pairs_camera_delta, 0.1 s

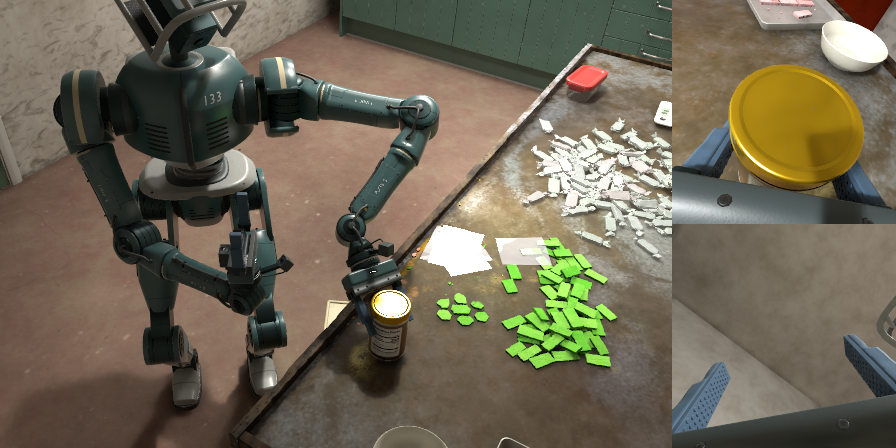R -181 -12 1208, 2 -78 -63, -2 -63 78, 110. L 109 201 1314, 38 90 -22, -88 28 -39, 76. Camera 1060, 2 -78 -63

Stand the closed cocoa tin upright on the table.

R: position x=+0 y=+0 z=+0 | L: position x=+0 y=+3 z=+3 grip=-10
